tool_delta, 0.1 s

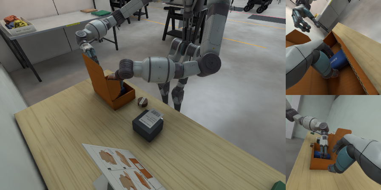R -337 492 883, 38 82 -43, 25 -54 -80, 56, tips 21 20 153, 30 96 154, 6 97 155. L -204 610 717, -21 97 -13, 68 4 -74, 55, tips 21 -20 153, 29 -95 155, 6 -96 154. Base. Camera 643, -1 67 74, 100 2 0

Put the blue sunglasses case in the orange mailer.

R500500500500500500501t500500500i500500500m500501500 L499500501500500500501t500501500i500499500m500499500 B500500500
